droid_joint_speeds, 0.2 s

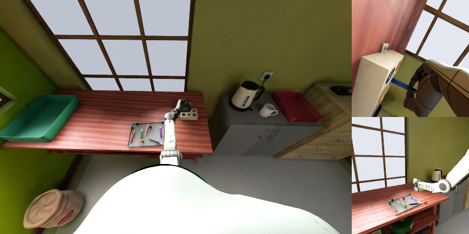R joints 14 27 55 -89 -37 13, 740 -360 904, 1 -98 -20, 100 0 6, 1, tips 22 40 128, 25 68 131, 8 53 78, -13 50 69. Torso joints 676. Camera 101 -23 1650, 59 -19 -79, -30 -95 0

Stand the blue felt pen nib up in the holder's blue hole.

[0.00, 0.05, -0.27, -0.29, 0.00, 0.36, 1.00, 0.000, 0.000, 0.000, 0.000, 0.000, 0.000, 0.000, 0.000, 0.000, 0.000, 0.000, 0.000, 0.000]
